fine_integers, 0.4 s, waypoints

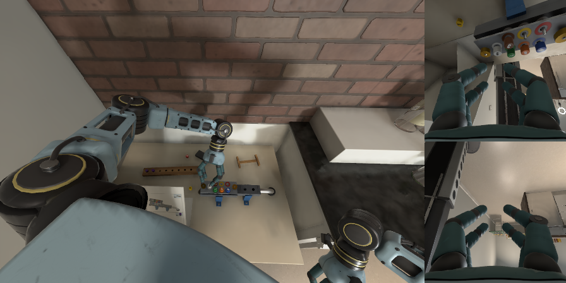R 191 -269 1063, -62 -20 -76, 31 -95 0, 26, tips 18 -21 131, 19 21 131, -19 20 131, -19 -21 131. L 329 177 1023, -63 -11 -77, 16 -99 1, 26, tips 18 21 131, 19 -21 131, -19 -20 131, -19 21 131. Base. Camera 119 36 1617, 52 31 -80, 50 -86 0
19123,-26875,106271,28189,4409,-10329,2575,1804,-2083,13129,1857,2112,13122,-1857,2038,13076,-1857,-2060,13082,32916,17693,102311,28883,2302,-10461,2616,1844,2110,13082,1857,-2127,13085,-1857,-2028,13053,-1857,2061,13073,0,0,0

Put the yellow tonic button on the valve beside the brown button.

19110,-26799,106297,28275,4463,-10304,2573,1803,-2077,13133,1857,2157,13149,-1857,2013,13062,-1857,-2071,13077,30411,23398,100054,24703,11319,-8934,2583,1843,2103,13085,1857,-2091,13061,-1857,-2000,13042,-1857,2078,13053,1,-3,-10
